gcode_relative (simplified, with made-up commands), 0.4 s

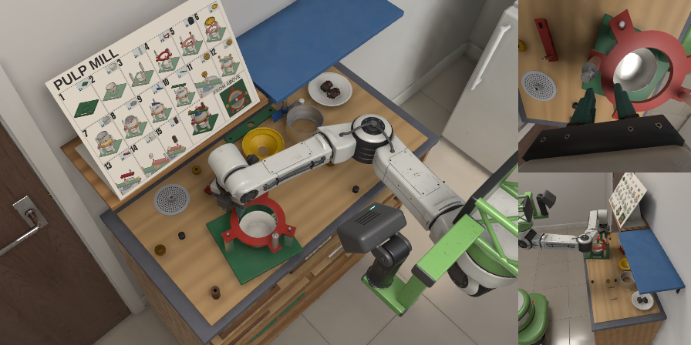R 863 210 139, 1 -2 -100, -94 -34 0, 36. Base. Camera 341 601 1359, 39 -36 -85, -68 -74 0

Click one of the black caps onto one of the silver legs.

G91 G1 X22.2 Y63.4 Z-17.2 A-7.0 B-2.8 C13.7 S35.6
